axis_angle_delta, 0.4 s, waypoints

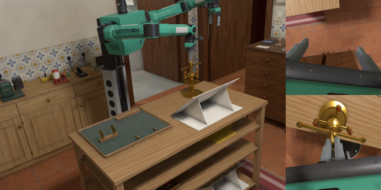R 567 92 293, 0 0 -100, 8 -100 0, 6. L 623 420 483, 0 0 -100, -77 64 0, 110. Base. Camera 1444 -1738 902, -54 74 -40, 83 55 -10

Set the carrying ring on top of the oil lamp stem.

right position: 0.0 -0.2 -0.1; rotation: -0.01 -0.01 -1.00 51.5; gripper: 0.0
left position: 0.0 0.0 0.0; rotation: 0.96 -0.29 -0.05 0.1
base: 0.0 0.0 0.0
